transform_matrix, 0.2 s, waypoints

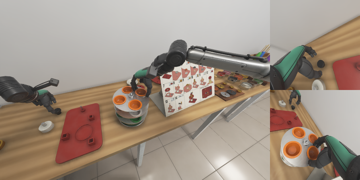R 473 -29 158, 1 1 -100, 64 77 2, 54, tips 16 11 125, 24 80 125, 6 80 126, -10 41 62, -21 39 56. L 460 437 64, 0 1 -100, -81 -58 0, 62, tips 15 -8 125, 24 -85 125, 7 -85 125, -9 -40 66, -21 -39 60. Base. Head 0 32. Camera 149 0 436, 77 0 -64, 0 -100 0
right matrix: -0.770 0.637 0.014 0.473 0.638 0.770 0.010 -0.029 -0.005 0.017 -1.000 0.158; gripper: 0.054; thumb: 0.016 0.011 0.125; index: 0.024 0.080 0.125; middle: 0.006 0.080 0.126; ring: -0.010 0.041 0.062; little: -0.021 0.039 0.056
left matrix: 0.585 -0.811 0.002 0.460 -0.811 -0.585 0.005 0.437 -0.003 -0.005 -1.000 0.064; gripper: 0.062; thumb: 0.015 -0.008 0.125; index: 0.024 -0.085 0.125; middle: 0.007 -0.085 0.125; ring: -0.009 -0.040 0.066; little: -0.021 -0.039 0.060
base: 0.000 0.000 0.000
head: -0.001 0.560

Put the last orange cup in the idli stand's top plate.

right matrix: -0.801 0.599 0.014 0.476 0.599 0.801 0.011 -0.028 -0.005 0.017 -1.000 0.158; gripper: 0.053; thumb: 0.016 0.010 0.125; index: 0.024 0.079 0.125; middle: 0.006 0.080 0.125; ring: -0.010 0.040 0.063; little: -0.021 0.039 0.057
left matrix: 0.584 -0.812 0.001 0.460 -0.812 -0.584 0.003 0.436 -0.002 -0.002 -1.000 0.045; gripper: 0.053; thumb: 0.015 -0.013 0.125; index: 0.024 -0.080 0.125; middle: 0.007 -0.080 0.125
base: 0.000 0.000 -0.001
head: -0.001 0.557
